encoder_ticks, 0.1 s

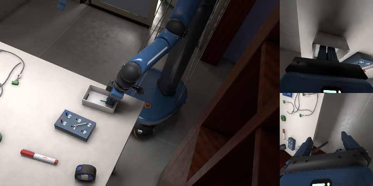R joints -17 20 96 9 -87 -151, 612 -19 202, 41 28 -87, -10 -93 -35, 94. L joints 37 9 82 16 -84 -66, 466 435 20, 26 -14 -95, 46 89 0, 8. Torso joints 754. Camera 654 1027 884, -30 -55 -78, -95 28 17
1855,2273,3142,2145,1056,329,94,2473,2151,2978,2227,1097,1301,8,754

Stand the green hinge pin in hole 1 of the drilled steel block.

1855,2273,3143,2145,1056,329,94,2472,2151,2991,2224,1086,1306,6,754
